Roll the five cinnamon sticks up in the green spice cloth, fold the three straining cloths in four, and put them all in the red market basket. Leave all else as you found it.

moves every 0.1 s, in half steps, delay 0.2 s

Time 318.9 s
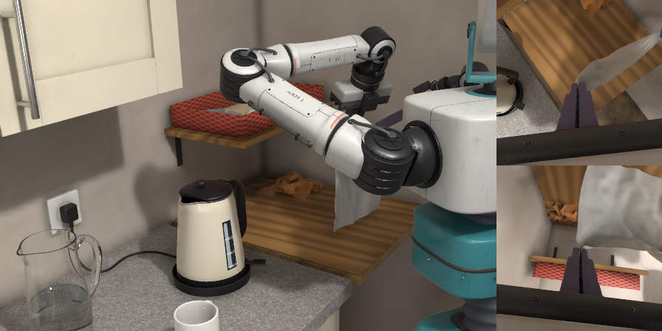C518 R584593617431553549442500419002e666623580 L555594578482591536590500545002e499540525

hold
hold
hold
hold
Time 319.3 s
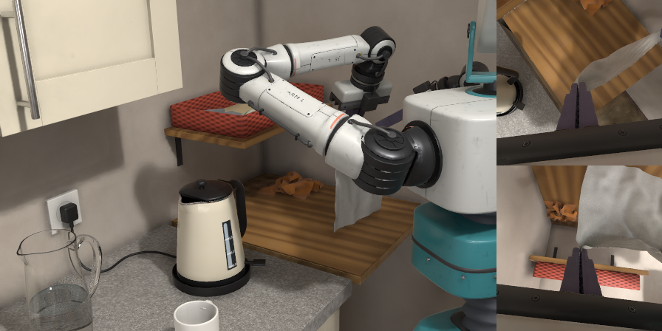C518 R584593617431553549442500419002e666623580 L555594578482591536590500545002e499540525

hold
R497514502499498498500 L494514499
R493530505498498497500 L489530498500502500500
R490536507497498495500 L486536500
R488536508495498493500 L484536501500502500500
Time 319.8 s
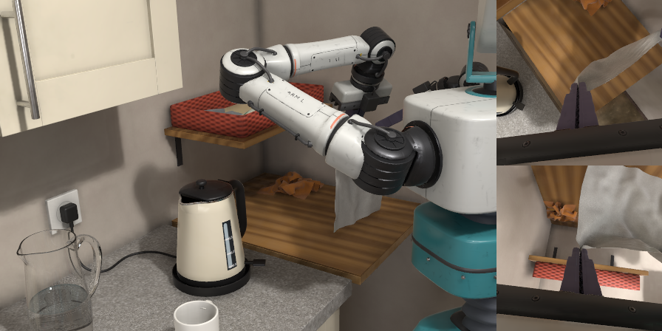C518 R583594617431554549442500418002e667623580 L555595578482591536590500545002e498541524

R483536511494496492500 L482536505
R480538514494494492500 L479536512501502502500
R477536516494494492500 L477536516503502501500
R475536517494494492500 L478534517503502501500
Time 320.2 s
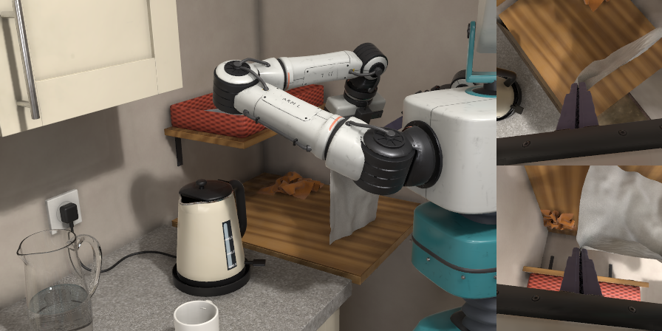C518 R581602619433559545444500417002e667624579 L552603579483591537590500543002e495546523

R474532518494494492500 L474532518503502501500
R472528519495494493500 L472528519503502501500
R469526519497492492500 L470526520501502502500
R470526520497492492500 L470524520501502502500
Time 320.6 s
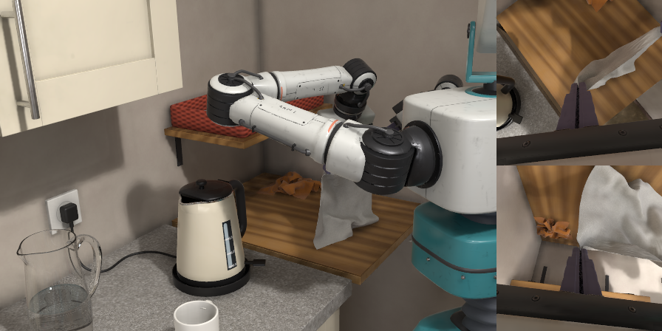C518 R575610623435565539448500414002e665623580 L546611583483591539591500542002e492551521

R470524523495494493500 L469524521503502501500e489512483
R469524521497494495500 L470524523504502502500
R469524519498494494500 L469522521504502502500
R470524520498494494500 L470524520503502501500
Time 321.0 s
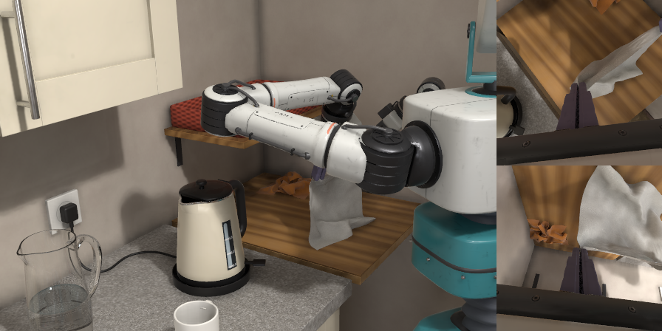C518 R568616627437570533453500412002e660620582 L540616587483590540592500540002e489555518

R469524521497494495500 L470524520503502501500
R469524521498496497500 L470524520
R470524520501496497500 L471524522504500502500
R470524520501496497500 L471522522
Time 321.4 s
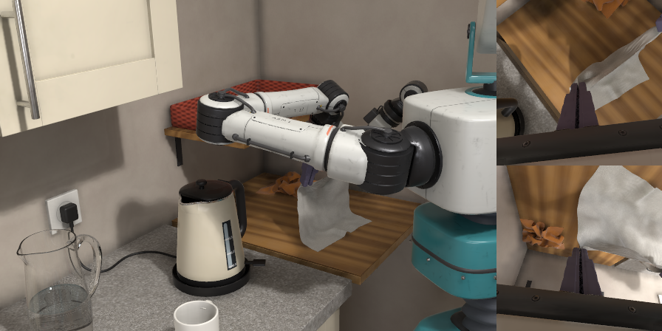C518 R561621632438574528458500409002e655617584 L533622592482589542592500539002e487559515

R471524522498496497500 L470522520504500502500
R470522520498496497500 L470522520
R470522520501496497500 L470522520503500501500
R474520518501496497500 L474522518506500501500
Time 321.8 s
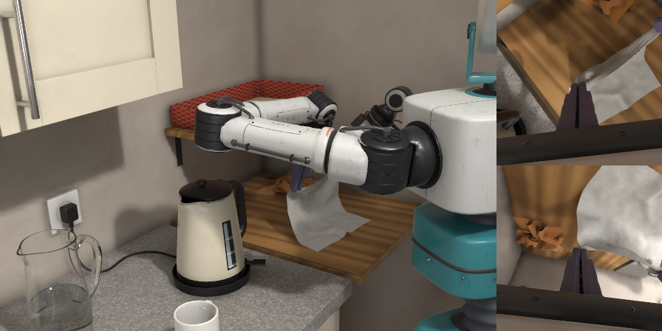C518 R555627637440576525461500408002e650614584 L526627597481588544592500538002e486562514

R483514511 L482512512
hold
L500500500
hold
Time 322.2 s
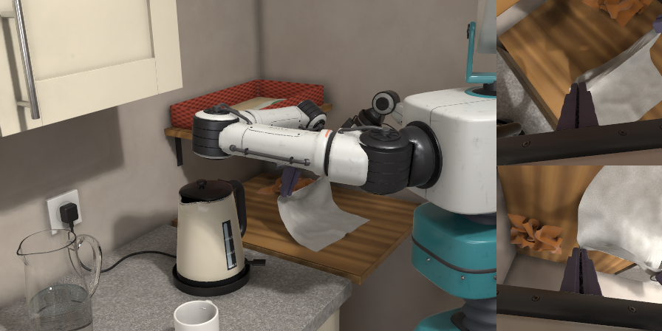C518 R549631640440577523463500407002e645610585 L521631601481587546592500538002e485565513

hold
hold
R509512492500506500500 L494512499500506500500
R516524482500512500500 L488524501500512500500
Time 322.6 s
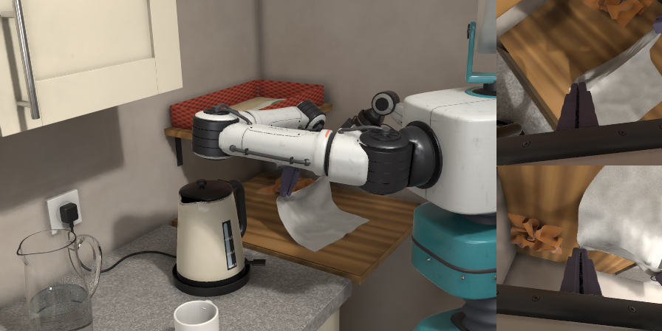C518 R549631640440577524463500407002e645611585 L521631601481586546592500538002e485565513

R519528478500512500500 L487530499500514500500
R519526478500512500500 L489528495503512501500e492506481
R522524475 L503524486
R527520472 L517520476503502501500
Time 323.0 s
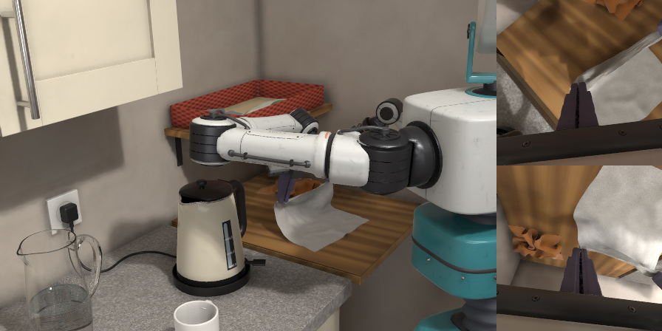C518 R552636636442577528456500410002e648616582 L519636600485586548595500531002e484567510

R529520471 L527522469
R529522471 L531522467
R529528468 L532526466501500502500
R533532467 L532532466
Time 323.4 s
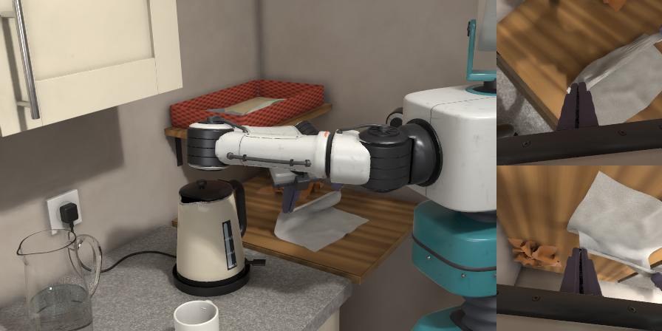C518 R558641630443576530454500411002e655622578 L523641595485585550596500529002e483569507

R533534467 L532534466
R530536470e532534476 L529534468500500500500
R525532476e526528478 L525532473e503514508
R520526484 L521526481501500502500e502508511
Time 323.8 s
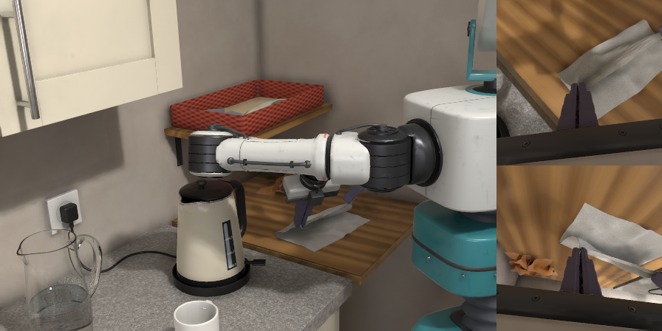C518 R565648623443576530454500411002e663629573 L530648588485585551596500529002e483573508

R518522488 L517522486e502508511
R517524486 L516524484500500500500
R514520488 L513522487
R512518489 L512518489
